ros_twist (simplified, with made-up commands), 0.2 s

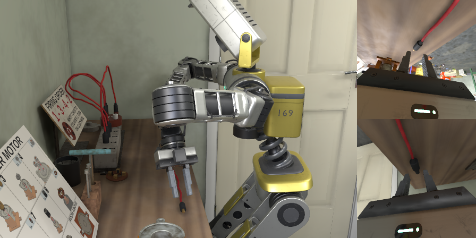R 323 -275 852, 9 -54 -84, 99 16 0, 35. L 234 281 851, -22 50 -84, -91 -41 -1, 30. Base. Camera 178 1226 1351, 7 -95 -29, -100 -7 0

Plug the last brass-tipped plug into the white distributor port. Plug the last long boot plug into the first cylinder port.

right_twist: {linear: {x: 0.001, y: 0.000, z: -0.039}, angular: {x: 0.00, y: 0.00, z: 0.00}}
right_gripper: {position: 0.035}
left_twist: {linear: {x: 0.000, y: 0.001, z: -0.035}, angular: {x: -0.03, y: 0.03, z: -0.05}}
left_gripper: {position: 0.030}
cmd_vel: {linear: {x: 0.000, y: 0.000}, angular: {z: 0.00}}
